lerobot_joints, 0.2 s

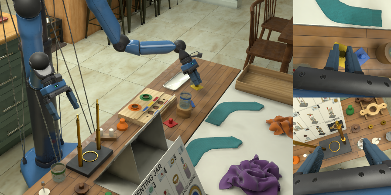R joints 40 -4 143 19 -106 159, 404 -395 275, 60 -8 -80, -13 -99 0, 94. L joints 25 22 75 23 -65 142, 661 407 107, 63 -8 -78, -14 -99 -1, 19. Torso joints 717. Base. Camera 1252 -1352 1133, -39 75 -53, 88 48 4
{"right_j1.pos": 40.1, "right_j2.pos": -3.6, "right_j3.pos": 143.0, "right_j4.pos": 19.5, "right_j5.pos": -105.7, "right_j6.pos": 158.5, "right_grip.pos": 100, "left_j1.pos": 25.5, "left_j2.pos": 21.8, "left_j3.pos": 75.2, "left_j4.pos": 22.5, "left_j5.pos": -64.6, "left_j6.pos": 142.4, "left_grip.pos": 20, "t1.pos": 716.8, "forward.pos": 0.0, "left.pos": 0.0, "turn_left.pos": 0.0}

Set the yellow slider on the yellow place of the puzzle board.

{"right_j1.pos": 40.2, "right_j2.pos": -3.6, "right_j3.pos": 143.0, "right_j4.pos": 19.5, "right_j5.pos": -105.7, "right_j6.pos": 158.5, "right_grip.pos": 100, "left_j1.pos": 26.6, "left_j2.pos": 20.4, "left_j3.pos": 78.7, "left_j4.pos": 27.7, "left_j5.pos": -70.8, "left_j6.pos": 133.4, "left_grip.pos": 14, "t1.pos": 716.8, "forward.pos": 0.1, "left.pos": 0.1, "turn_left.pos": 0.0}
